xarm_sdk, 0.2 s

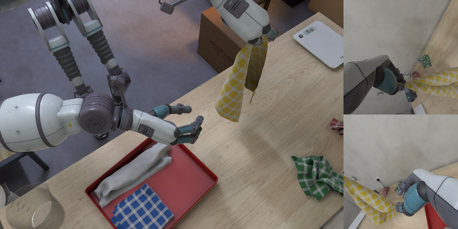R 767 46 1079, -1 92 -40, 100 1 0, 24, tips 21 36 153, 30 80 155, 6 80 154. L 772 225 1284, 0 66 -75, -100 -1 -1, 0, tips 20 -51 153, 32 -64 155, 6 -58 154. Base. Camera 1067 -233 1790, -41 29 -87, 58 81 0
right.set_servo_cartesian([766.6, 46.3, 1078.7, -179.9, -66.4, 90.4])
right.set_gripper_position(174)
right.move_thumb(21.1, 35.5, 153.3)
right.move_index(29.8, 80.3, 154.9)
right.move_middle(5.9, 80.3, 154.3)
left.set_servo_cartesian([771.6, 225.2, 1284.5, -179.5, 41.4, -89.3])
left.set_gripper_position(0)
left.move_thumb(19.9, -51.2, 153.3)
left.move_index(31.7, -63.7, 155.3)
left.move_middle(5.7, -58.1, 153.5)
base.move(0.0, 0.0, 0.0)

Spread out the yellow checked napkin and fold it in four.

right.set_gripper_position(177)
right.move_thumb(21.1, 35.6, 153.3)
right.move_index(29.9, 80.2, 155.0)
right.move_middle(6.0, 80.4, 155.1)
left.set_servo_cartesian([772.5, 224.8, 1284.9, -179.6, 38.5, -87.3])
left.move_thumb(25.9, -85.8, 137.1)
left.move_index(27.7, -37.9, 143.6)
left.move_middle(6.9, -49.2, 148.5)
